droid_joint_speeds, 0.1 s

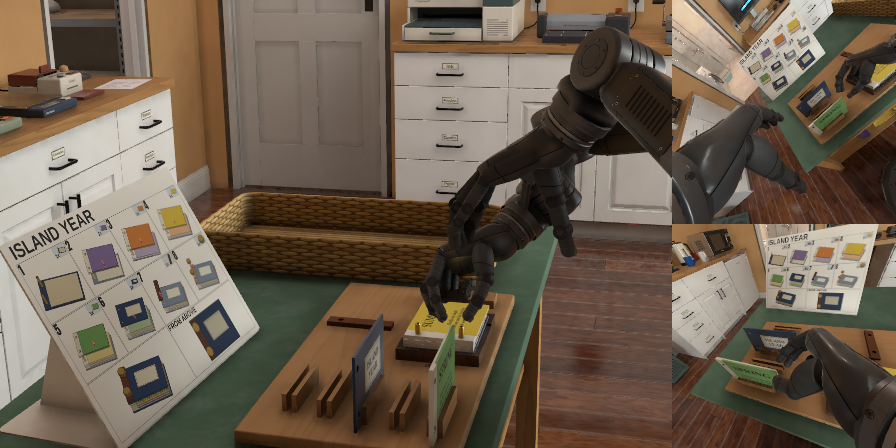R joints 77 40 -92 126 23 -57 127, 442 17 136, 10 70 -71, 99 -14 0, 21, tips 15 30 124, 23 65 125, 6 65 125, -10 40 66, -21 39 59. L joints 111 70 -77 133 -92 82 -132, 370 218 302, 0 0 -100, -95 31 0, 96, tips 15 12 123, 21 -106 124, 4 -106 125, -13 -107 122, -28 -104 102. Torso joints 277. Base. Camera 390 1337 667, 15 -94 -29, -99 -15 -3

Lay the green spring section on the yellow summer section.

[-0.15, -0.20, -0.02, -0.16, -0.18, -0.03, 0.05, 0.84, 0.000, 0.000, 0.000, 0.000, 0.000, 0.000, 0.000, 0.000, 0.000, 0.000, 0.000, 0.000, 0.000, 0.000, 0.000, 0.00, 0.00, 0.00, 0.00, 0.00, 0.00, 0.00, 0.00, 0.000, 0.000, 0.000, 0.000, 0.000, 0.000, 0.000, 0.000, 0.000, 0.000, 0.000, 0.000, 0.000, 0.000, 0.000, 0.000, 0.000, 0.000, 0.00]
